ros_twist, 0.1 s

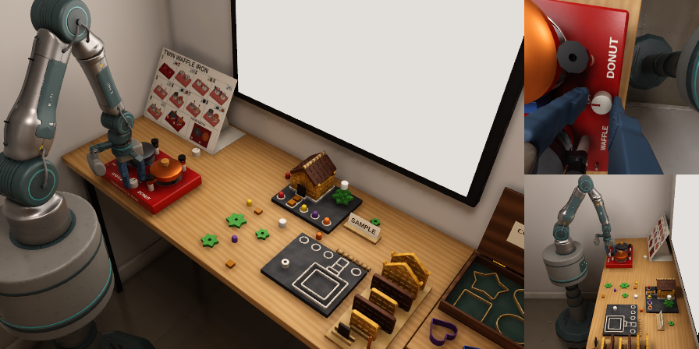R 356 128 65, -3 1 -100, -99 9 3, 37. Base. Camera -185 -1105 1139, 53 56 -63, 73 -68 0

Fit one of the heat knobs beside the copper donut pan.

twist: {linear: {x: -0.005, y: -0.007, z: 0.019}, angular: {x: 0.00, y: 0.00, z: 0.00}}
gripper: {position: 0.037}
cmd_vel: {linear: {x: 0.000, y: 0.000}, angular: {z: 0.00}}
